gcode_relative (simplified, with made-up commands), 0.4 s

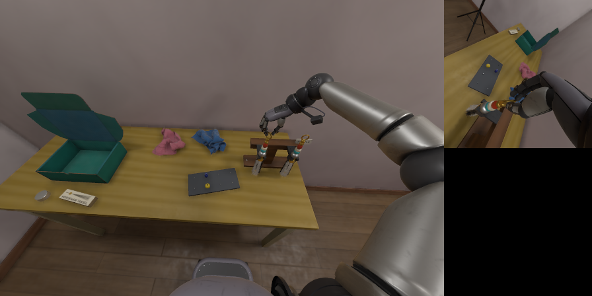R 540 -158 313, -1 -2 -100, 10 99 -2, 11, tips 12 28 104, 18 50 105, 3 52 105, -10 50 102. Base. Camera 129 1 694, 65 3 -76, 5 -100 0

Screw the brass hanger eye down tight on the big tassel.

G91 G1 X1.2 Y2.5 Z-2.1 A-0.1 B-0.1 C-44.5 S8.3
M100 (thumb) 0.0 -2.3 0.1
M100 (index) 0.0 -5.6 0.2
M100 (middle) 0.0 3.3 0.1
M100 (ring) 0.0 -4.7 0.1
